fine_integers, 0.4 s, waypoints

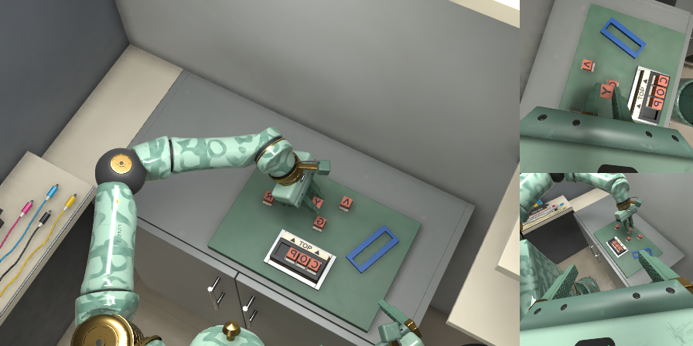R 335 -77 391, 30 70 -65, 94 -32 10, 110. L 591 158 105, 14 -47 -87, -98 -19 -6, 21. Base. Camera 72 -129 1470, 33 28 -90, 59 -81 -4
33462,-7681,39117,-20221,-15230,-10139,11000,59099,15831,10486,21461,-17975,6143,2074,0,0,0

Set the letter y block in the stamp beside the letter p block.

33428,-7696,39132,-20234,-15236,-10149,11000,49440,16018,10413,21509,-19527,5735,8,-66,45,-3
